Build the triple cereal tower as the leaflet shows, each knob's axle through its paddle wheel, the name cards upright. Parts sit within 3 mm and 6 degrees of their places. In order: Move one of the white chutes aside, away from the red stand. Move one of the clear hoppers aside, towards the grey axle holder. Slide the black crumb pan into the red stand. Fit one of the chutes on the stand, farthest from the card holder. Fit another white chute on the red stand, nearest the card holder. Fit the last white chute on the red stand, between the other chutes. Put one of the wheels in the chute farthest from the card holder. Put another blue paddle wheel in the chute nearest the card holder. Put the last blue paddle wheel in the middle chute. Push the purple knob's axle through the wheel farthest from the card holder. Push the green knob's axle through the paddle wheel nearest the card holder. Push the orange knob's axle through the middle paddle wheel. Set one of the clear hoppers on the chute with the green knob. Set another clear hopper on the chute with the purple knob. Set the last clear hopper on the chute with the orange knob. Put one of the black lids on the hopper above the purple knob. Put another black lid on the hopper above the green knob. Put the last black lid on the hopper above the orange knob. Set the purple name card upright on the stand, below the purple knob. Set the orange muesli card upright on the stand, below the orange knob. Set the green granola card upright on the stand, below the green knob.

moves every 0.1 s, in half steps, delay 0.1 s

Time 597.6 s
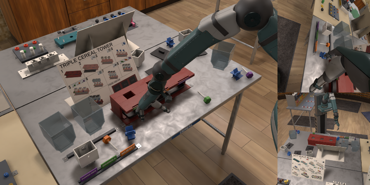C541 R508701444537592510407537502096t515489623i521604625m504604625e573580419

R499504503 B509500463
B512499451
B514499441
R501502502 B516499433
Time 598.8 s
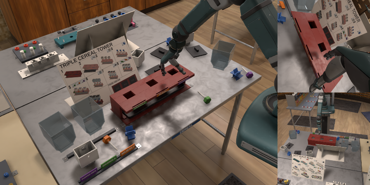C541 R537701517538592489422538550096t515489623i521604625m504604625e579580460

R500502500 B513499447
B510499459
B507499471
R499502498 B504500484
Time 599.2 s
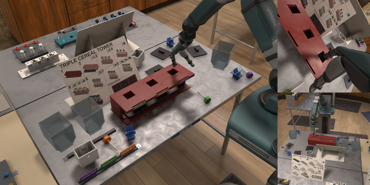C541 R550701533536592484430538561096t515489623i521604625m504604625e584580472

R497502497 B503500495
B509500499
B520500499
B532500499
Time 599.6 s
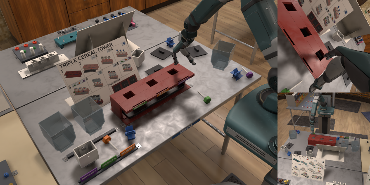C541 R551701536535592484431537562096t515489623i521604625m504604625e585580474

B542500500
R499504503 B551500499
B558500498
B564500498
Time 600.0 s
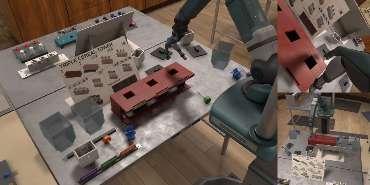C541 R540701550535592483432537563096t515489623i521604625m504604625e575580487

B568500497
B572500496
B572500496
B569500497
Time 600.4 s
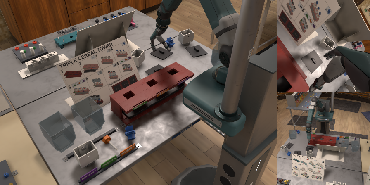C541 R522702575536592483432538563096t515489623i521604625m504604625e559578507

B566500496
B562499496
B557500497
B548500499
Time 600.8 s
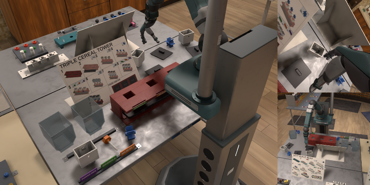C541 R508702596535592482433538564096t515489623i521604625m504604625e544578528

B537500499
B527500497
B517500499
hold
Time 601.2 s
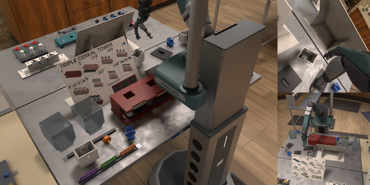C541 R499702607535592482433538564096t515489623i521604625m504604625e534578542

hold
hold
hold
hold
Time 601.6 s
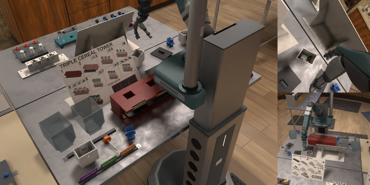C541 R499701608535592482433538564096t515489623i521604625m504604625e533578543

hold
hold
R491508493494492496500
R476516487486484490500
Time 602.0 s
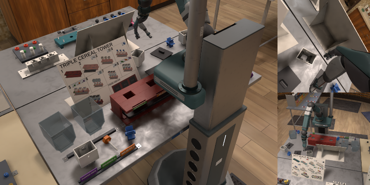C541 R499701608535592482433538564096t515489623i521604625m504604625e533578543

R461524480480474486500
R454526474477470483500
R458522473477470485500
R466520476481476488500
